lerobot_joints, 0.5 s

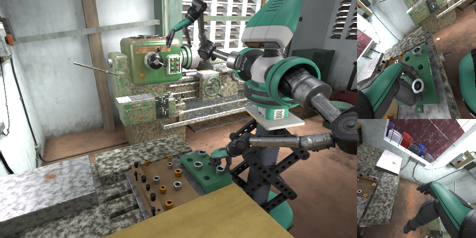R joints 109 47 -49 103 77 -115 47, 455 -203 586, 0 0 -100, 100 0 0, 96, tips 15 -12 123, 21 106 124, 4 106 125, -13 107 122, -28 104 102. L joints -23 78 -12 133 55 -32 -4, 307 206 74, 0 -1 -100, -64 77 0, 34, tips 15 -21 124, 24 -70 125, 6 -71 125, -11 -43 56, -22 -41 51. Torso joints 256. Base. Camera 581 959 683, -9 -90 -42, -99 10 -1
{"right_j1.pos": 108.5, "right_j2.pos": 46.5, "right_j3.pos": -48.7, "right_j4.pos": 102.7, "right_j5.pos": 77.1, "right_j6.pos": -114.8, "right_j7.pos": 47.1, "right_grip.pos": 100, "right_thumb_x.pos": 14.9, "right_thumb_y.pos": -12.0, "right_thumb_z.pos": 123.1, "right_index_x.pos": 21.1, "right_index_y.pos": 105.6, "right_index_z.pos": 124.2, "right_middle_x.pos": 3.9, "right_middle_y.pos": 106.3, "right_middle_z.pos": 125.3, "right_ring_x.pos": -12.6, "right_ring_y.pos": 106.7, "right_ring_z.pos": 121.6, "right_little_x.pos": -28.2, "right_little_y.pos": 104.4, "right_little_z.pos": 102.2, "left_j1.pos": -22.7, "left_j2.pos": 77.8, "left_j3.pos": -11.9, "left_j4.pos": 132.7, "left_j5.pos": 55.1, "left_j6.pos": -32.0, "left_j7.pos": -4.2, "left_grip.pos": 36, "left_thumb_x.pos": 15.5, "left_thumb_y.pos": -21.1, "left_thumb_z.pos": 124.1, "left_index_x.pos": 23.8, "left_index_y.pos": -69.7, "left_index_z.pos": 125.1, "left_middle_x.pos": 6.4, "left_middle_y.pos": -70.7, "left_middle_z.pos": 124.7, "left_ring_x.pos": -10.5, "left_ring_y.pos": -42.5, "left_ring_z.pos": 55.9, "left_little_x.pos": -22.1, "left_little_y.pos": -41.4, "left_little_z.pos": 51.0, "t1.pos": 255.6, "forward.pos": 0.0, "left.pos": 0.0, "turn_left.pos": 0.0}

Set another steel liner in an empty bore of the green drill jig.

{"right_j1.pos": 108.6, "right_j2.pos": 46.5, "right_j3.pos": -48.6, "right_j4.pos": 102.7, "right_j5.pos": 77.1, "right_j6.pos": -114.9, "right_j7.pos": 47.1, "right_grip.pos": 100, "right_thumb_x.pos": 14.9, "right_thumb_y.pos": -12.0, "right_thumb_z.pos": 123.1, "right_index_x.pos": 21.1, "right_index_y.pos": 105.6, "right_index_z.pos": 124.3, "right_middle_x.pos": 3.9, "right_middle_y.pos": 106.3, "right_middle_z.pos": 125.3, "right_ring_x.pos": -12.6, "right_ring_y.pos": 106.7, "right_ring_z.pos": 121.6, "right_little_x.pos": -28.2, "right_little_y.pos": 104.3, "right_little_z.pos": 102.2, "left_j1.pos": -23.4, "left_j2.pos": 78.8, "left_j3.pos": -10.9, "left_j4.pos": 133.4, "left_j5.pos": 55.1, "left_j6.pos": -32.1, "left_j7.pos": -3.2, "left_grip.pos": 39, "left_thumb_x.pos": 15.5, "left_thumb_y.pos": -19.9, "left_thumb_z.pos": 124.0, "left_index_x.pos": 24.2, "left_index_y.pos": -72.4, "left_index_z.pos": 125.3, "left_middle_x.pos": 6.5, "left_middle_y.pos": -71.9, "left_middle_z.pos": 124.7, "left_ring_x.pos": -10.7, "left_ring_y.pos": -42.8, "left_ring_z.pos": 55.6, "left_little_x.pos": -21.4, "left_little_y.pos": -41.6, "left_little_z.pos": 51.6, "t1.pos": 255.4, "forward.pos": 0.1, "left.pos": 0.0, "turn_left.pos": 0.0}
